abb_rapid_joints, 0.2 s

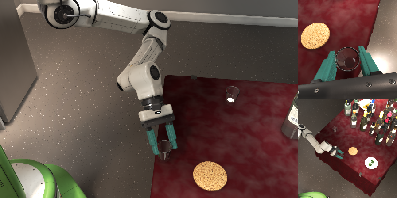R joints 10 69 111 136 154 58 -51, 373 -489 57, -22 -69 -68, -95 31 0, 48. Torso joints 430. Camera -22 -909 805, 45 57 -69, 78 -62 0
MoveAbsJ [9.7,68.7,110.9,135.8,153.9,58.0,-50.7], vmax, fine, tool0;
g_MoveTo 48.5;
Set_torso [430.4];

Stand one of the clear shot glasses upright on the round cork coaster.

MoveAbsJ [10.5,69.8,108.7,136.8,152.1,59.9,-51.7], vmax, fine, tool0;
g_MoveTo 41.2;
